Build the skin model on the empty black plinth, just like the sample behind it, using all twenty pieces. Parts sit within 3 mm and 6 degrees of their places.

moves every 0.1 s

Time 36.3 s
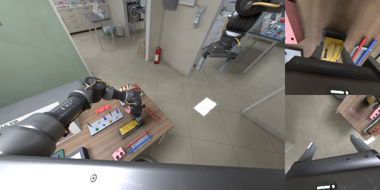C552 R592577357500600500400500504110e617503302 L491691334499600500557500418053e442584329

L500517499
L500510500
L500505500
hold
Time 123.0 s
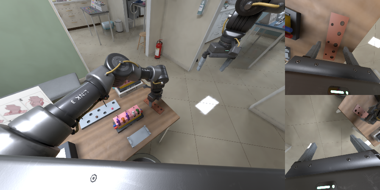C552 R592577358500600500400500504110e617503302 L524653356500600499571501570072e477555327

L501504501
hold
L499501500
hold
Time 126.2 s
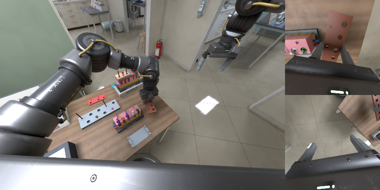C552 R592577357500600500400500504110e617503302 L510636346500600501597500526053e459541333

L468467478499534500500e467461501
L467474478499535501500
L467479478499535501500
L467485478499535500500
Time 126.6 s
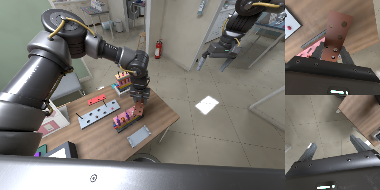C552 R592577357500600500400500504110e617503302 L498626339500600500598500482053e445527333

L467491478499535500500
L467496478500535500500
L467499478500534500500
L471501480499530500500e478493497
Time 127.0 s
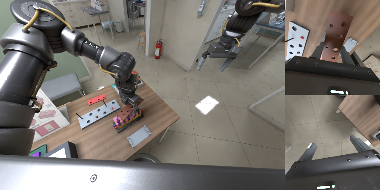C552 R592577357500600500400500504110e617503302 L483624328500600500574500432053e433521332

L477503484499524500500
L485505490500516500500
L492506494500509501500
L496504498
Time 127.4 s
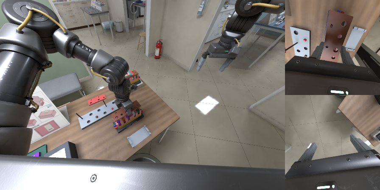C552 R592577357500600500400500504110e617503302 L478627324500600500558500418053e428521332

L499502499
L500501500500500500500
hold
hold
hold
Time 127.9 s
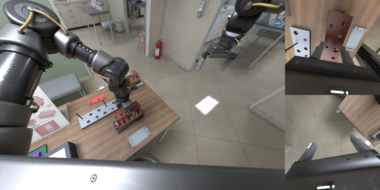C552 R592577357500600500400500504110e617503302 L477627325500600500558500418053e428522332

L500502499
L500504499
L500506500
L500508500
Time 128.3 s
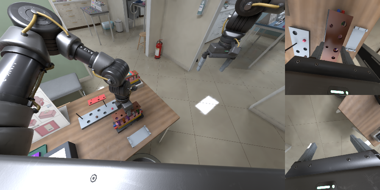C552 R592577357500600500400500504110e617503302 L477629324500600500558500418053e428523332

L500511500
L500512500
L500515500
L500518500
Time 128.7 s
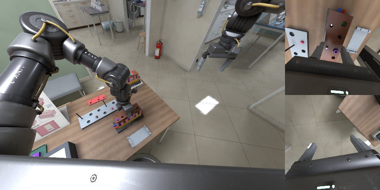C552 R592577357500600500400500504110e617503302 L477635325500600500558500418053e429528334

L500515500
L500508500
L500503499
hold
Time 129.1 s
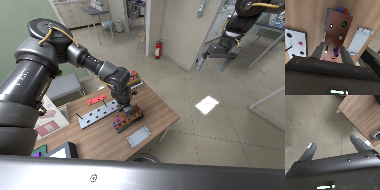C552 R592577357500600500400500504110e617503302 L477638324500600500558500418053e430532334

hold
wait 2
L500501500500500500515
hold
hold
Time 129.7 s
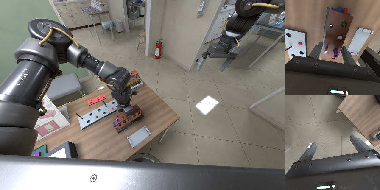C552 R592577357500600500400500504110e617503302 L477639324500600500558500418068e430532335

hold
hold
L500499500
hold
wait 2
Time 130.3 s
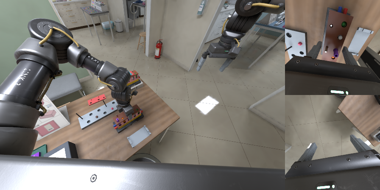C552 R592577357500600500400500504110e617503302 L477638324500600500558500418068e430532335

L500496500
L500491500
L498483501
L496477502e494477494
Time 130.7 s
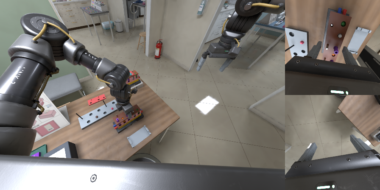C552 R592577357500600500400500504110e617503302 L477635324500600500558500418068e429529334

L488475507
L480477512
L469484519499501500500
L460492525499502500503
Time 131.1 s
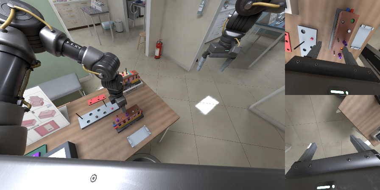C552 R591577357500600500400500504110e617503302 L467625331500600500557500418068e419520330

L455499528
L454503529500501500504
L453506529501501500500e461514489
L453507530501501500500e464516489
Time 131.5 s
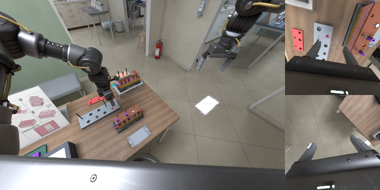C552 R592577357500600500400500504110e617503302 L448626343500600500555500417072e401523325

L452507530500501500500e465517488
L453507529500502501500e471517489
L453508529e476515490
L454510529
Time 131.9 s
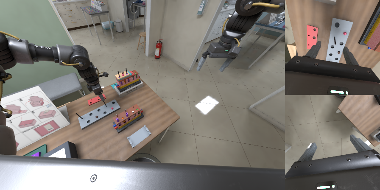C552 R592577357500600500400500504110e618503302 L428630355500600499554500416072e389530321

L457514528501501500500e486518495
L460521525e489522497
L464530522500501500500
L470535520
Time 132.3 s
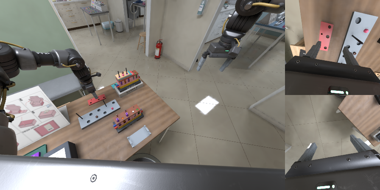C552 R592577357500600500400500504110e618503302 L412640366500600499553499415072e385538320

L478536515501501501500e504528505
R501500500 L484533511e502529503
L491525506
L497517503
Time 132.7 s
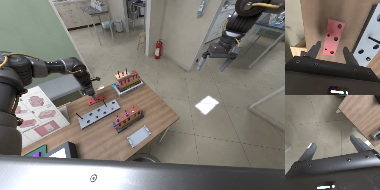C552 R592577357500600500400500504110e617503302 L405652370500600500552500415072e386549321

L500509501
L500505499500500500500
hold
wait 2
L500505500
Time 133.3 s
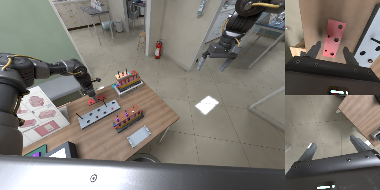C552 R592577357500600500400500504110e617503302 L405654370500600500552500415072e387551322

L500511500
L501516500
L501517501
L500514500
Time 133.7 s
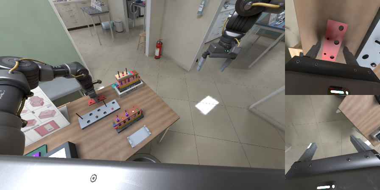C552 R592577357500600500400500504110e617503302 L406660370500600500552500415072e388555322

L500508500
hold
L500500500
L500500500500500500471
hold
